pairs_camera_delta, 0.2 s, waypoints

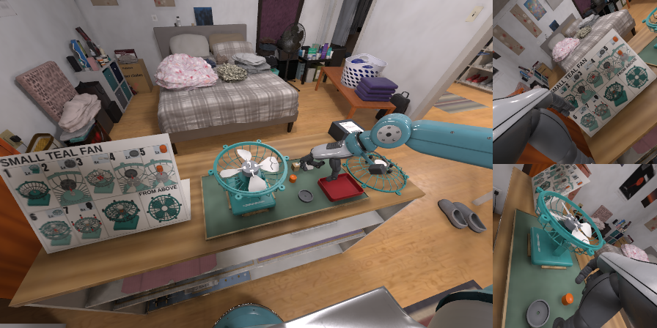R 227 32 537, 0 70 72, -86 -37 36, 41, tips 16 7 121, 16 82 117, 6 44 74. L -467 144 184, 0 70 72, 25 69 -68, 96, tips 15 12 123, 21 -106 124, 4 -106 125. Base. Head -14 46. Camera 549, 0 -70 -72

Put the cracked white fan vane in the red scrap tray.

R: position x=-5 y=-33 z=-34 rotation rx=+0.0 ry=+0.7 rz=+0.7 grip=-12 thumb thumb_x=+1 thumb_y=+9 thumb_z=-14 index index_x=+1 index_y=-9 index_z=-9 middle middle_x=+0 middle_y=+0 middle_z=+0 | L: position x=+0 y=+0 z=+0 | base forward=+0 left=+0 turn_left=+0.0
